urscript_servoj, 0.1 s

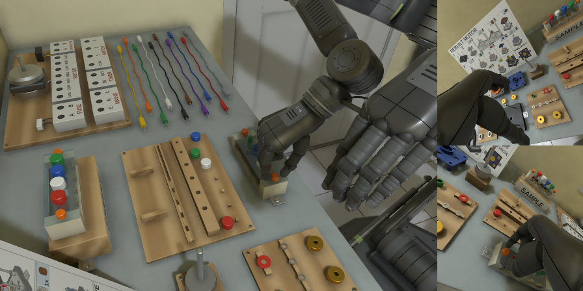R joints 124 41 -115 122 -120 77 -80, 507 -158 57, 6 -1 -100, 97 -22 6, 9, tips 15 29 124, 15 62 126, 6 44 65, -10 42 58, -22 41 52. L joints 115 17 -71 93 -111 103 -110, 531 12 240, 0 0 -100, -100 0 0, 96, tips 15 12 123, 21 -106 124, 4 -106 125, -13 -107 122, -28 -104 102. Torso joints 177. Camera 825 158 517, -39 -63 -67, -86 51 2
servoj([2.1724, 0.7134, -2.0034, 2.1373, -2.0969, 1.3413, -1.3969]) # right
rq_move(231) # right
set_thumb([0.015, 0.029, 0.124]) # right
set_index([0.015, 0.062, 0.126]) # right
set_middle([0.006, 0.044, 0.065]) # right
set_ring([-0.010, 0.042, 0.058]) # right
set_little([-0.022, 0.041, 0.052]) # right
servoj([2.0046, 0.2934, -1.2309, 1.6204, -1.9363, 1.7979, -1.9204]) # left
rq_move(0) # left
set_thumb([0.015, 0.012, 0.123]) # left
set_index([0.021, -0.106, 0.124]) # left
set_middle([0.004, -0.106, 0.125]) # left
set_ring([-0.013, -0.107, 0.122]) # left
set_little([-0.028, -0.104, 0.102]) # left
set_torso([0.177])

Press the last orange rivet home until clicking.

rq_move(221) # right
set_thumb([0.015, 0.027, 0.124]) # right
set_index([0.014, 0.066, 0.125]) # right
set_middle([0.006, 0.044, 0.072]) # right
set_ring([-0.010, 0.041, 0.064]) # right
set_little([-0.022, 0.040, 0.056]) # right
